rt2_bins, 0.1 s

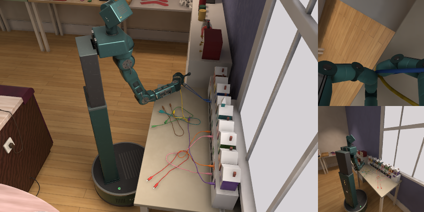R 563 232 69, 38 59 -71, -34 -62 -70, 2, tips 0 0 128, 15 9 133, -9 5 138. Base. Camera -164 -1268 1309, 26 69 -67, 94 -33 2

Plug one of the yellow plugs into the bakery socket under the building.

0 128 127 128 128 128 128 255 128 128 128 128 128 128 128 128 128 128 128 128
